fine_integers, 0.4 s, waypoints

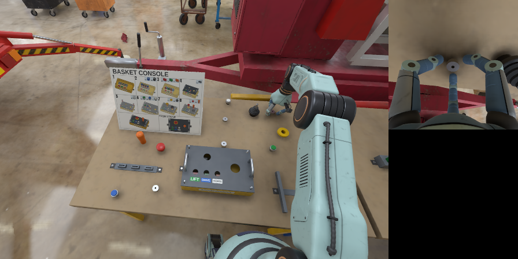R 680 -153 18, 4 1 -100, 35 94 2, 44, tips 0 -30 146, 26 15 146, -26 15 147. Base. Camera 41 217 701, 57 5 -82, 10 -100 0
67999,-15324,1763,5558,30495,239,4360,0,-2999,14634,2558,1475,14616,-2603,1469,14657,0,0,0

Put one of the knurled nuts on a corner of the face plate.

68016,-15341,1552,5558,30486,234,3578,0,-2597,14633,2264,1276,14616,-2203,1269,14657,-16,6,-1
